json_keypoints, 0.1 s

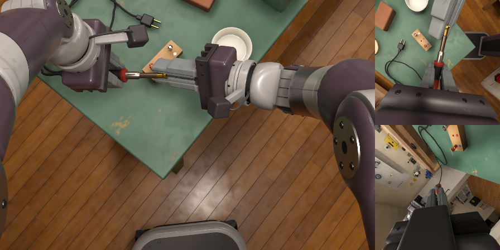R 540 4 151, 33 88 -34, -64 -6 -76, 9. L 544 85 146, -3 -22 -97, -99 17 -1, 19. Camera 339 -13 824, 16 -2 -99, -11 -99 0
{"right": {"points": [501.0, -101.9, 192.3, 549.7, 4.5, 162.2, 531.2, 2.9, 140.2]}, "left": {"points": [546.8, 111.6, 262.7, 524.6, 88.2, 145.5, 562.8, 81.6, 146.0]}}

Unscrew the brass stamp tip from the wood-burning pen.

{"right": {"points": [501.3, -99.5, 191.8, 547.2, 6.7, 158.5, 534.3, 5.5, 143.2]}, "left": {"points": [546.4, 110.5, 263.1, 533.1, 84.5, 146.3, 552.9, 81.1, 146.5]}}
